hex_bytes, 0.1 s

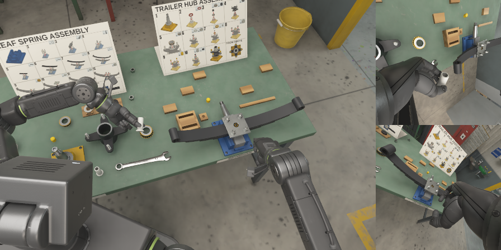R 231 757 310, -1 100 0, -5 0 100, 13, tips 14 21 90, 14 58 92, 6 36 62, -8 34 55, -18 33 50. L -136 788 430, 79 10 -60, -12 -94 -31, 13, tips 14 -24 104, 21 -49 106, 6 -50 105, -8 -35 50, -18 -34 46. Base. Camera 988, 3 88 48, 100 -3 0

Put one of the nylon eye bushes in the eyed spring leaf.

800800800800800800D5480080080080080080080080080080080080080080080081D8288EE79F758788FFF800800800800800800800800800800800800800800800800800800
